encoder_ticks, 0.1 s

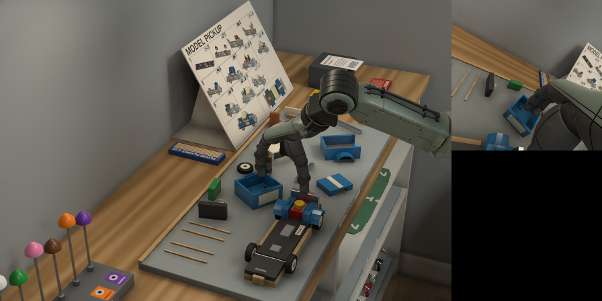R joints -38 2 114 -25 -90 42, 493 231 112, -3 1 -100, 98 -17 -3, 96, tips 20 -2 149, 30 112 150, 8 112 150, -13 49 79. Torso joints 743. Camera -189 1365 937, 51 -70 -50, -81 -59 -2
1614,2068,3341,1758,1022,2530,96,20,-2,149,30,112,150,8,112,150,-13,49,79,743

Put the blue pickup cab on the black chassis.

1652,2127,3259,1726,1029,2582,92,20,0,149,30,111,150,8,112,150,-13,49,79,743
